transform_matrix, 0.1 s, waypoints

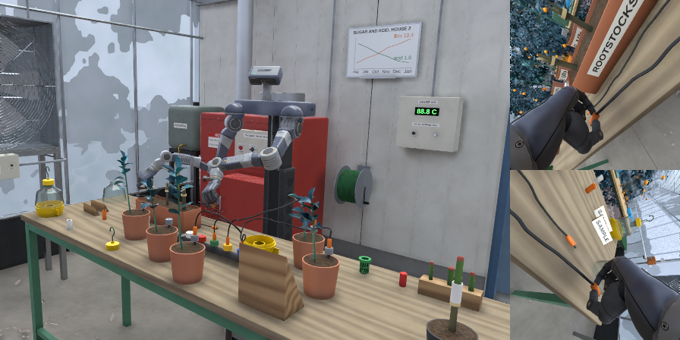R 535 -512 68, 1 -44 -90, 100 1 1, 3, tips 18 34 106, 18 58 108, 7 45 62, -10 43 55, -22 42 50. L 533 67 68, 1 44 -90, -100 0 0, 3, tips 18 -34 106, 18 -58 108, 7 -46 61, -10 -43 55, -22 -42 50. Base. Camera 1965 1486 624, -77 -62 -18, -63 77 3
right matrix: -0.002 1.000 0.012 0.535 0.899 0.007 -0.439 -0.512 -0.439 0.010 -0.898 0.068; gripper: 0.003; thumb: 0.018 0.034 0.106; index: 0.018 0.058 0.108; middle: 0.007 0.045 0.062; ring: -0.010 0.043 0.055; little: -0.022 0.042 0.050
left matrix: 0.001 -1.000 0.005 0.533 -0.897 0.002 0.442 0.067 -0.442 -0.005 -0.897 0.068; gripper: 0.003; thumb: 0.018 -0.034 0.106; index: 0.018 -0.058 0.108; middle: 0.007 -0.046 0.061; ring: -0.010 -0.043 0.055; little: -0.022 -0.042 0.050
base: 0.000 0.000 0.000

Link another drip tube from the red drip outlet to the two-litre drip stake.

right matrix: -0.006 1.000 -0.001 0.536 0.932 0.006 -0.362 -0.508 -0.362 -0.003 -0.932 0.091; gripper: 0.000; thumb: 0.019 0.050 0.097; index: 0.021 0.043 0.098; middle: 0.007 0.045 0.063; ring: -0.011 0.043 0.055; little: -0.022 0.042 0.051
left matrix: 0.001 -1.000 0.002 0.534 -0.930 0.000 0.366 0.059 -0.366 -0.002 -0.930 0.090; gripper: 0.000; thumb: 0.018 -0.045 0.100; index: 0.020 -0.047 0.101; middle: 0.007 -0.045 0.062; ring: -0.010 -0.044 0.055; little: -0.021 -0.041 0.050
